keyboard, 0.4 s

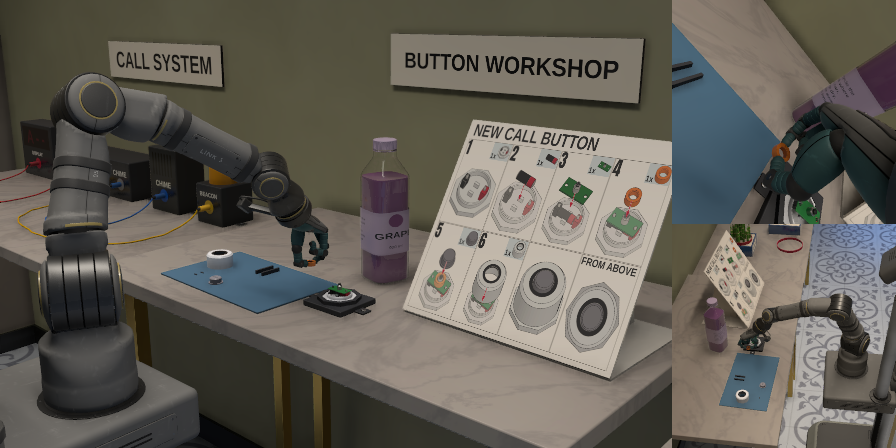R -51 463 1402, 0 100 0, 67 0 74, 7, tips 15 25 90, 15 53 91, 5 38 55. Base. Camera 513, 0 26 96, 100 1 0

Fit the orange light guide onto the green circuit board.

> d37 f3 s44 q2 x7
